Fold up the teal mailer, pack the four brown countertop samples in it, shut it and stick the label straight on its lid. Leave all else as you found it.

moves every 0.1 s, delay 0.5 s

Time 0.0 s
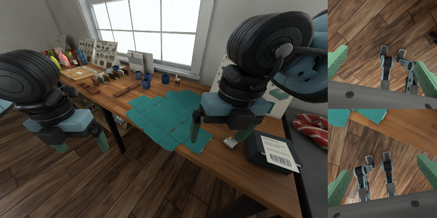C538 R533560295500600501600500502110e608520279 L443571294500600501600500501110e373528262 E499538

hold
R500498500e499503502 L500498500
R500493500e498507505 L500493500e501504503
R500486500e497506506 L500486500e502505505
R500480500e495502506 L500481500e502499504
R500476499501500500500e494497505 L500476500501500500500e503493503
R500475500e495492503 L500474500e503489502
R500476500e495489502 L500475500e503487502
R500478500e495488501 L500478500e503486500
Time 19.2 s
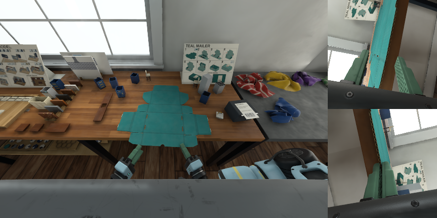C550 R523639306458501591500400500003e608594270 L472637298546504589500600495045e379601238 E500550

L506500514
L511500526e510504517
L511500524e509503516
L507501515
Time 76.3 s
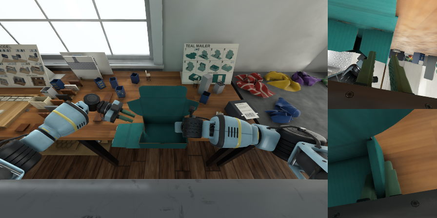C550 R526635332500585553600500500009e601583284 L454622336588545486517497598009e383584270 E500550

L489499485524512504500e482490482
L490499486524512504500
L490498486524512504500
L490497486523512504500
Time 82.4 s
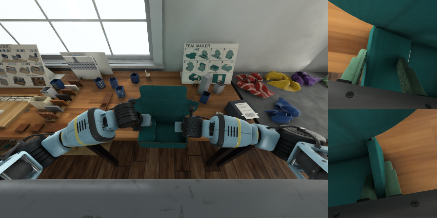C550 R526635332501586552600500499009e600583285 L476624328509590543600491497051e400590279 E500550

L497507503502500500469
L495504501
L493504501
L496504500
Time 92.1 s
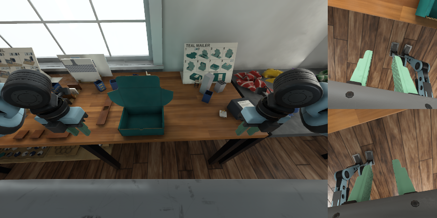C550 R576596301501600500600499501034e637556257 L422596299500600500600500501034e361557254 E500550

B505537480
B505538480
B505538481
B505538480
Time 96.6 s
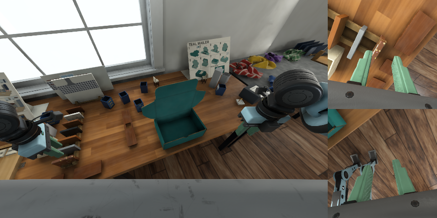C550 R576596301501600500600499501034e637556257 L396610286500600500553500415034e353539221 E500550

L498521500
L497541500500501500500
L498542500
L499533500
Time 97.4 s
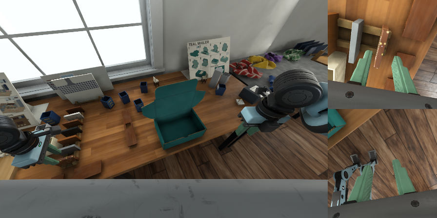C550 R576596301501600500600499501034e637556257 L390624283500600499536499407034e353541222 E500550

L500500500
hold
hold
hold
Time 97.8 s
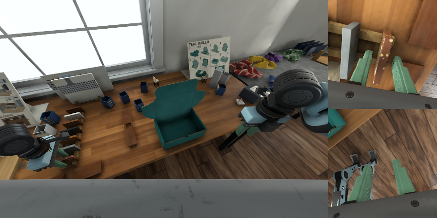C550 R576596301501600500600499501034e637556257 L390630283500600500536500407034e353543223 E500550

hold
hold
hold
L500477500
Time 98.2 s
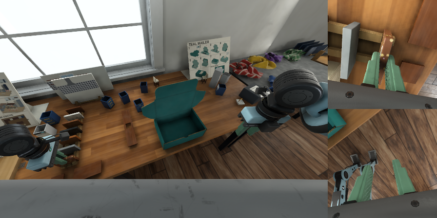C550 R576596301501600500600499501034e637556257 L390630284500600500536500407010e353543223 E500550

L501455500
L507449502500498500500
L516456504500495500500
L530472510500491500500
L543489514500487500500
L548498516500485500500e506538546
L550500517500484500500e512538552
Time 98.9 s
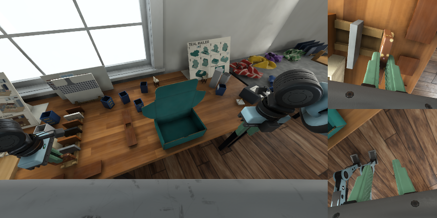C550 R576596301501600500600499501034e637556257 L390618284500600500537500407010e353538220 E500550

L550500516500484500500
L549501515500484500500
L550500516500484500500
L550500516500485500500
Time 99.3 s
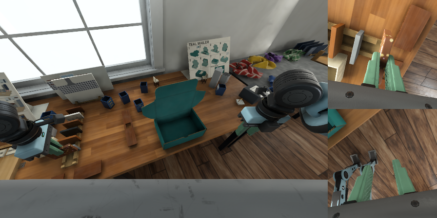C550 R576596301501600500600499501034e637556257 L405608288500600500551500414010e354549233 E500550

L550500515500485500500e535515547
L549500515501484500500e535504545
L550500516501484499500e536497543
L550500515500484499500e538493540
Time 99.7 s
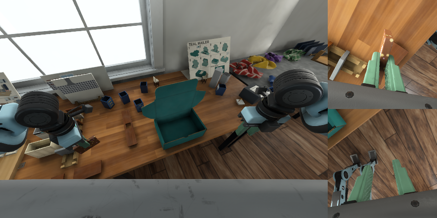C550 R576596301501600500600499501034e637556257 L427608295500600500570500429010e364564257 E500550

L549499516500484499500e541491536
L548500516500485500500e543498531
L550500515500485500500e545496528
L550499515501484500500e545491525
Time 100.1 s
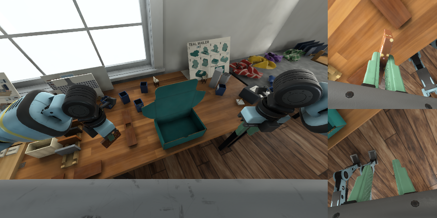C550 R576596301501600500600499501034e637556257 L452608303500600500587500450010e380567277 E500550

L550499516501484499500e546493521
L549500515500484499500e548499516
L550499516500484500500e550500513
L550499516501485500500e550499510
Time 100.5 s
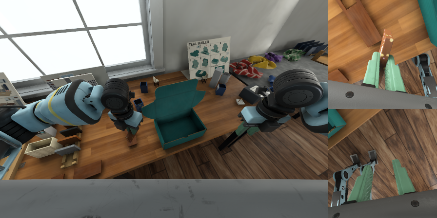C550 R576596301501600500600499501034e637556257 L474608310500600499596500472010e400565292 E500550

L549501515501485499500e550498506
L549499516501484499500
L549499516501484499500
L548503515501485500500
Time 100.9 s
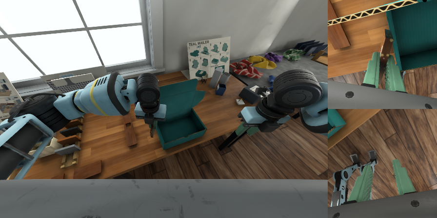C550 R576596301501600500600499501034e637556257 L493608316500600499600500494010e421563300 E500550

L542514514501487500500
L532527510500490499500
L517541506500495499500
L504546503e508519492
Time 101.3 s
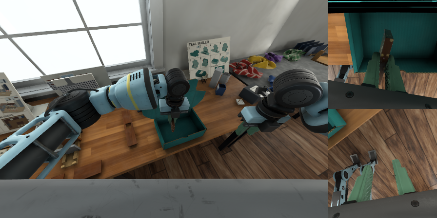C550 R576596301501600500600499501034e637556257 L515608323500600500598500518010e444562302 E500550

L499539501e502516495
L499526500500500500514
L499513499
hold
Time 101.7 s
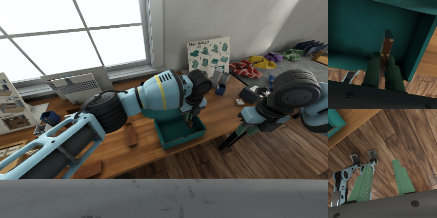C550 R576596301501600500600499501034e637556257 L532619328500600500594500535010e461565297 E500550

hold
hold
hold
L500478500
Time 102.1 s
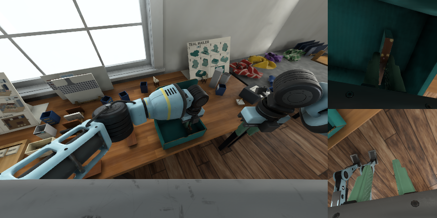C550 R576596301501600500600499501034e637556257 L532631328500600500594500535022e462570295 E500550

L499457500500500500510
L489453496500503500500
L476464491500507500500e469486512
L464479488500511500500e456494511
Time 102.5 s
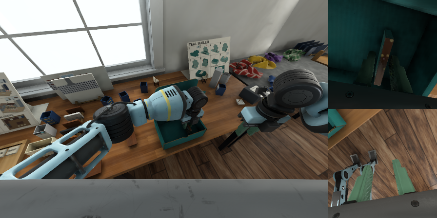C550 R576596301501600500600499501034e637556257 L532631328500600500594500535024e462570295 E500550

L455492484500514500500e450502507
L451499482499515500500
L451499482499515500500
L451500482499515501500
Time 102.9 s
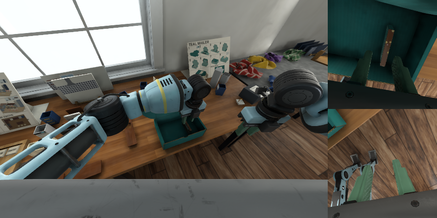C550 R576596301501600500600499501034e637556257 L525612326500600501596500528034e454564300 E500550

L451499482499515501500
L450500483499516500500e450498490
L451501485499515500500
L449500487499515501500
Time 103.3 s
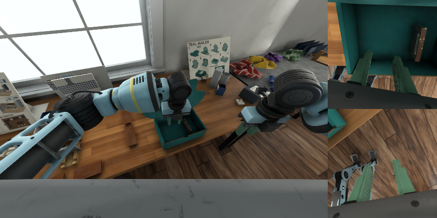C550 R576596301501600500600499501034e637556257 L506611319501600501600499509034e431565301 E500550

L449500490499515501500
L448501493499515500500
L449502495499515500500
L449501497500515500500
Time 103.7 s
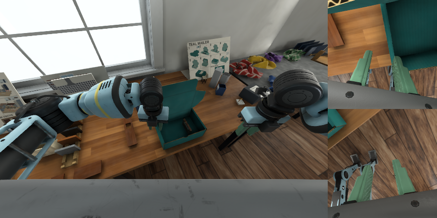C550 R576596301501600500600499501034e637556257 L485610312501600501599499486034e409565296 E500550

L449501499500515500500e460488469
L448501500499515501500e463487467
L449501500499515501500e467488466
L450501499500515500500
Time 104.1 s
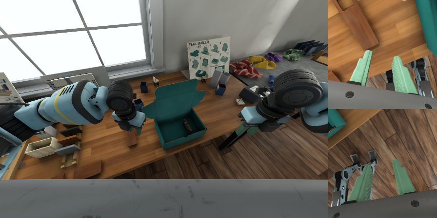C550 R576596301501600500600499501034e637556257 L462611308501600500593500463034e388563285 E500550

L448501499500515500500
L448500500500515500500
L448501500500515500500
L449502500500515500500
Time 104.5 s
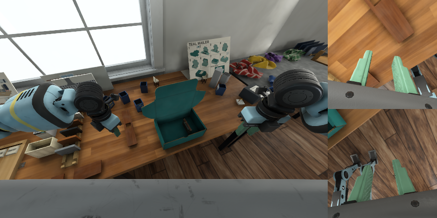C550 R576596301501600500600499501034e637556257 L440611308500600500582500443034e372558271 E500550

L449501500500515500500
L450501499500515500500
L449501499500515500500
L449501500500515500500
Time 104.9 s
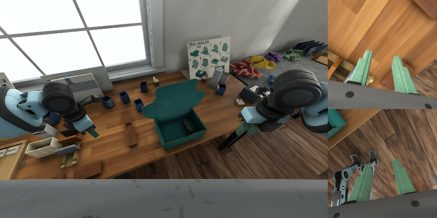C550 R576596301501600500600499501034e637556257 L417611308501600500567500426034e361554254 E500550

L452501500500514501500
L470500500500509501500
L491500500
L500500500
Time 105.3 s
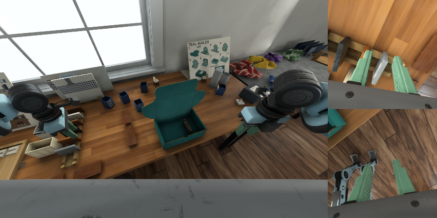C550 R576596301501600500600499501034e637556257 L394612308501600500548499412034e356549240 E500550

hold
L500503500
L501521501
L502539503
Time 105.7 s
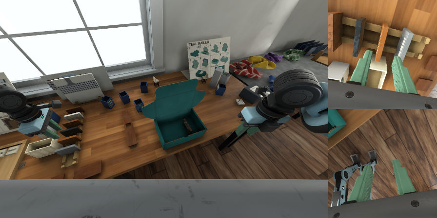C550 R576596301501600500600499501034e637556257 L381612308500600500536500407034e355548235 E500550

L501541502
L500533500
L500518499
hold
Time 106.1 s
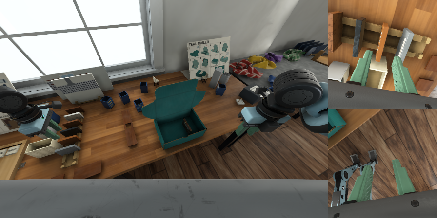C550 R576596301501600500600499501034e637556257 L381616308500600500536500407034e355549236 E500550

hold
L500500501501500500466
hold
L500500500
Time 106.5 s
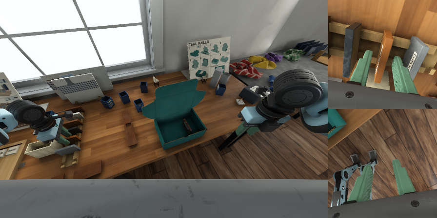C550 R576596301501600500600499501034e637556257 L381630308500600499536499407034e356552239 E500550

hold
hold
hold
L500478500
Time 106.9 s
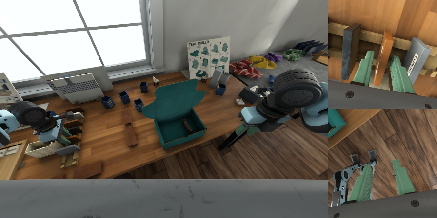C550 R576596301501600500600499501034e637556257 L381630308500600500536500407015e356552238 E500550

L501457500
L506451500499498500500
L514456500499496500500
L529472501499492500500e502496511
L544487501500487500500e505500520
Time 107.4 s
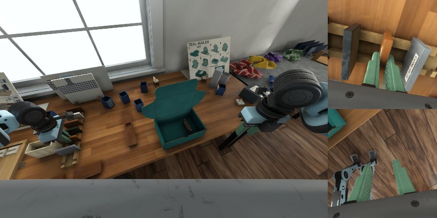C550 R576596301501600500600499501034e637556257 L381629308500600500536500407010e355551237 E500550

L550496502500484500500
L550499501500484500500
L550500501500484499500
L550500501500484499500
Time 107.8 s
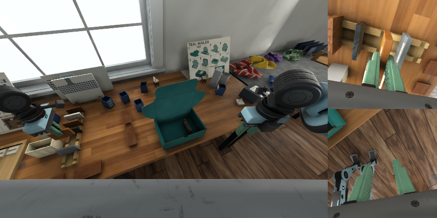C550 R576596301501600500600499501034e637556257 L385609309500600500540501409010e355548238 E500550

L551500502500485500500
L551499502500485500500e521507538
L550499502500484500500
L550499501500484500500
